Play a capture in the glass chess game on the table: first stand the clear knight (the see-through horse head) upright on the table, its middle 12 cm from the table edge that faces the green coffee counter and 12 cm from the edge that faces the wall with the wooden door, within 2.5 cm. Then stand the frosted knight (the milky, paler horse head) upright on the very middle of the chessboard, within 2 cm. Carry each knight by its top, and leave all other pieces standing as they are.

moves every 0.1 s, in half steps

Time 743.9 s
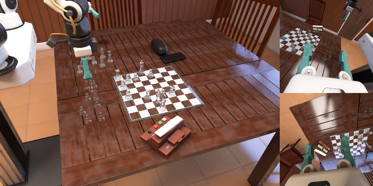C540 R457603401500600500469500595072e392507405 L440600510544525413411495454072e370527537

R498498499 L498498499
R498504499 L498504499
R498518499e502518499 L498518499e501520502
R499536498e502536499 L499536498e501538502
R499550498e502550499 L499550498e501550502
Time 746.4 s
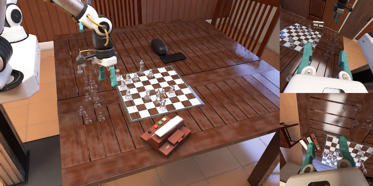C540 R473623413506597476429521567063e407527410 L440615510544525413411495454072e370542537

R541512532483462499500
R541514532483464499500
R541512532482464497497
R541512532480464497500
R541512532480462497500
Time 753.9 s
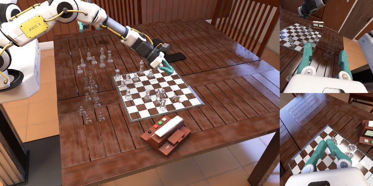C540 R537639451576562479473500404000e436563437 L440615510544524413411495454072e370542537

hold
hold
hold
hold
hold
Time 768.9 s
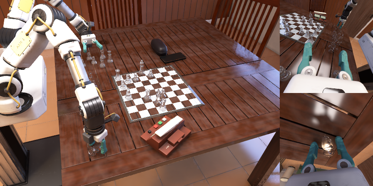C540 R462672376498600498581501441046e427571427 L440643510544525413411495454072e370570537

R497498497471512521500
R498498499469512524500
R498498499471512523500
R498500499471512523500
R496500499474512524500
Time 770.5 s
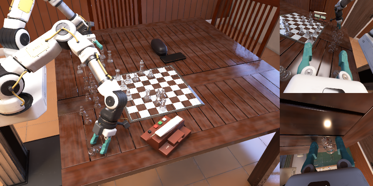C540 R462673376464586465570500428046e432591444 L440643510544525413411495454072e370570537

hold
hold
R498498501502500499473
hold
hold
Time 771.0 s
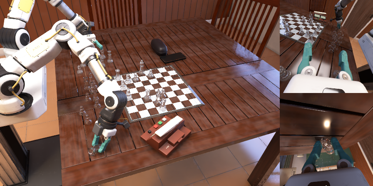C540 R462673376464587465570500428024e432591444 L440643510544525413411495454072e370570537

R499496498501500498500
R499492498505500494500
R500486500511498488500
R500484500520498482500
R498482501526496476500
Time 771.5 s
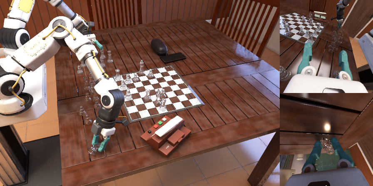C540 R462671377471591471571500429024e430586442 L440643510544525413411495454072e370570537

R498480499529496473500
R498480499531496470500
R499478498533498469500
R498480499533498469500
R498480499533496469500
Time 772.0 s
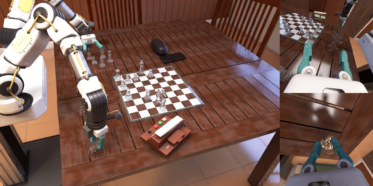C540 R462667376495600495572500431024e424570429 L440643510543524413411495454072e370570537

R496482499533496471500
R498482499533496471500
R496484499533496471500
R495488497533496469500
R495492497533496471500
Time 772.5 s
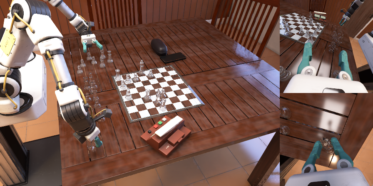C540 R461663376519596522575500434024e419561413 L440643510543525413411495454072e370570537

R495494497533496471500
R495494497533496471500
R495496497533498471500
R495496497536496473500
R493498498536496473500
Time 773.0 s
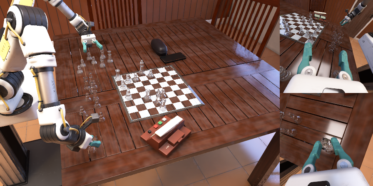C540 R460662376539579547577500436024e422563401 L440643510544525413411495454072e370570537

R493498498536496473500
R493498498536496473500
R495496497536496473500
R496496499536496473500
R496496499534498473500
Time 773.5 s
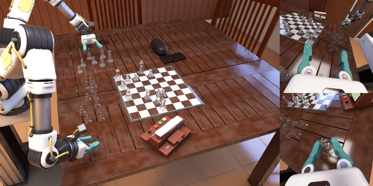C540 R460662375552552568579501439024e428572387 L440643510544525413411495454072e370570537

R496498499532498476500
R496498499527498479500
R496500499521498486500
R498500501512498490500
hold
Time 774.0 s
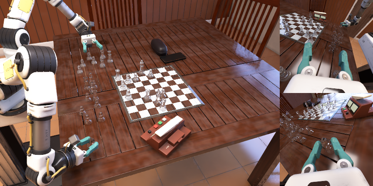C540 R459662375557529577580501440024e431580378 L440643510544525413411495454072e370570537

hold
hold
R498504499503500503500
R499510498507500508500
R499516498508500512500
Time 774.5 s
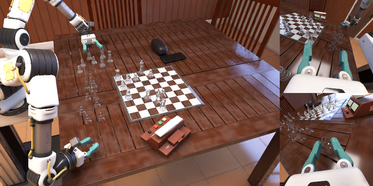C540 R459664375556528578580505440024e432582377 L440643510544525413411495454072e370570537

R499518498508500512500
R499516498
R499510498503500503518
R499504498500500500500
hold
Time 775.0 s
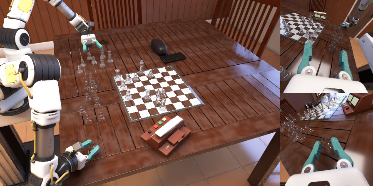C540 R459666375555528579580510441024e433585376 L440643510544525413411495454072e370570537

hold
hold
L498498499
hold
hold
hold
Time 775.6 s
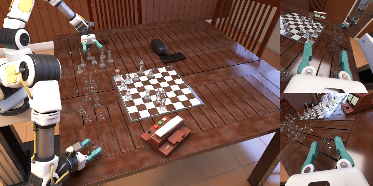C540 R460667375555528579580510441042e433585376 L440643509544525413411495454072e370570537

R497490497
R494482493
R488466489
R485450484e473462500
R481428477e456444500
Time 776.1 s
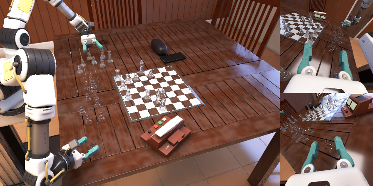C540 R458659372555528579580510441042e431581376 L440643509543525413411495454072e370570537

R479414479498498501500
R492416509494494502500
R510428549492490500500
R527456584488486501500
R536482600486484502500
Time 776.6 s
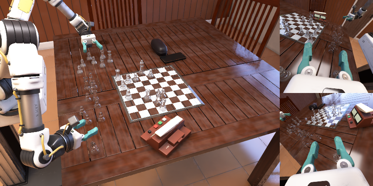C540 R459644381549535580583507445042e421566385 L440643509544525413411495454072e370570537

R540498607484482503500
R542500606484484503500
R542500606482484503500
R540500607482484503500
R542502606482482503500
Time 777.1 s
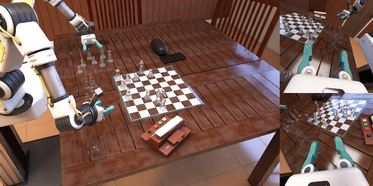C540 R470644406537547580590503457042e416559399 L440643509544525413411495454072e370570537

R543502608482482503500
R543502608482484503500
R543500608484484503500
R541502603484486503500
R538506593486488502500
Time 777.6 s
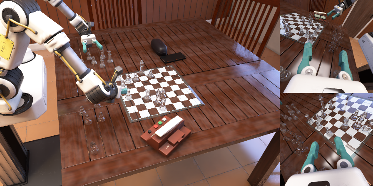C540 R480645432524559577595501470042e415558408 L440643510544525413411495454072e370570537

R532508578490492501500
R525510563496494499500
R517512543
R509512524
hold
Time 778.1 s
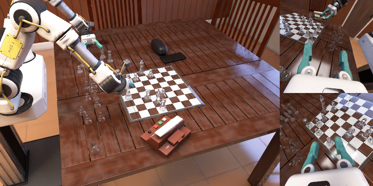C540 R485648443521561576596500473042e419561413 L440643510544525413411495454072e370570537

R501502502
hold
hold
R499504502
R500514506498500501500
R502530514
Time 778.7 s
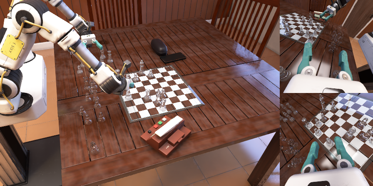C540 R486649444521562576596500473042e420562414 L440643510544525413411495454072e370570537

R504542522
R505548525
R505546524
R503540518
R502534514
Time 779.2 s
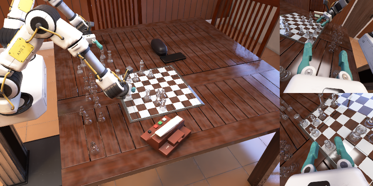C540 R487661450521562576596500473042e426567416 L440643510544525413411495454072e370570537

R502522508
R502512506
R501504502
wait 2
R498498499500500500460
R498498499500500500460
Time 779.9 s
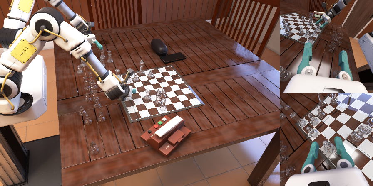C540 R488664451521562575596500473042e429569417 L440643510544525413411495454072e370570537

R498498499500500500460
R499498498500500500460
hold
hold
hold
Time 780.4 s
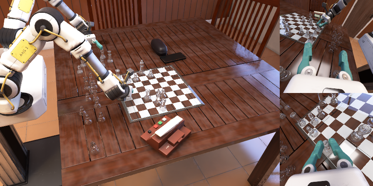C540 R488664451521562575596500473013e429569417 L440643510544525413411495454072e370570537

R498492501
R498484501
R502468501
R505454503
R513446509
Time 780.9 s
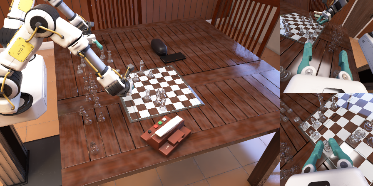C540 R489657452521562575596500473013e426567417 L440643510544525413411495454072e370570537

R518446511
R520456511
R514470506
R507486504502500499500
R502494501
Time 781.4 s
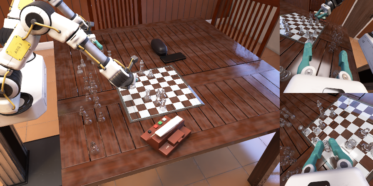C540 R492650454521562575596500473013e423565417 L440643510544525413411495454072e370570537

hold
hold
hold
R507498502500504500500
R517498508500508500500
R527498513500516500500
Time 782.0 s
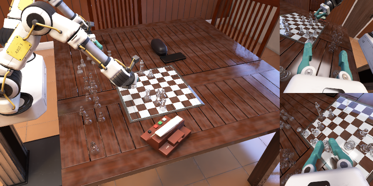C540 R495650455523562575595500470013e424565418 L440643510544525413411495454072e370570537

R532498516499524498500
R536498516501534498500
R541498517502540499500
R541498519500542500500
R541498519500542500500
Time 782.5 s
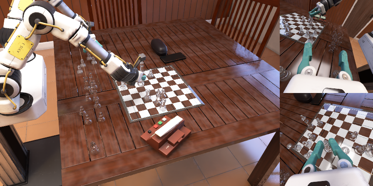C540 R504650459544562566583500444013e423565420 L440643510544525413411495454072e370570537

R541500517499544498500
R542500517499544498500
R542502517500544500500
R541504517500542500500
R538508516500540500500
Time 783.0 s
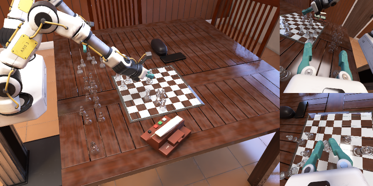C540 R515651464563562547559500419013e423567426 L440643510544525413411495454072e370570537

R533514513499536498500
R528528510499528498500
R522542510499518498500
R514548506500510500500
R507544502
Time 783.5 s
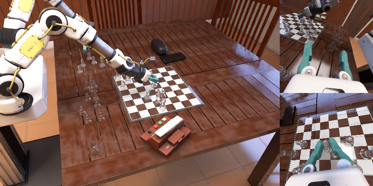C540 R520660466570562535544500410013e426575436 L440643510544525413411495454072e370570537

R501532498
R497520497
R498508499
hold
hold
R499498498500500500526
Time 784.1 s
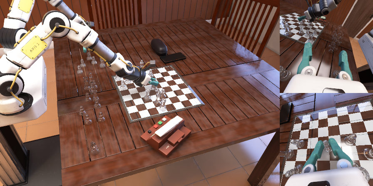C540 R520664466571562535544500410013e427578439 L440643510544525413411495454072e370570537

hold
hold
hold
hold
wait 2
R495492497
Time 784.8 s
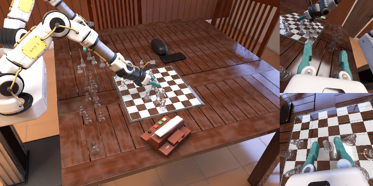C540 R521664466571562535544500410039e427578439 L440643510544525413411495454072e370570537

R490482495
R483464491
R475448487500500500503
R463428480
R453416474500500500520
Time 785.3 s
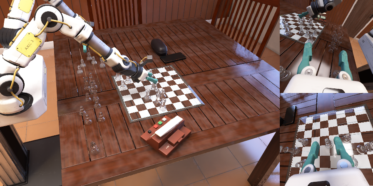C540 R516655464571562535544500410042e421571435 L440643510543524413411495454072e370570537

R443410471
R441416470500500500512
R443428471
R453444474500500500503
R466462483
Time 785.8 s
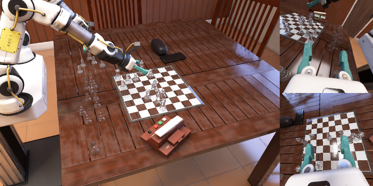C540 R504637458571561535544500410072e407556423 L440643510543524413411495454072e370570537

R478476490
R488488495
hold
hold
hold
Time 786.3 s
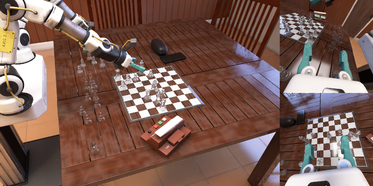C540 R501633457571561535544500410072e403554420 L440643510544524413411495454072e370570537

hold
hold
hold
hold
hold
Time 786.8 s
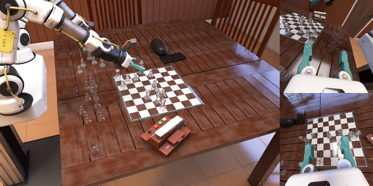C540 R501633457571561535544500410072e403554420 L440643510544525413411495454072e370570537

done
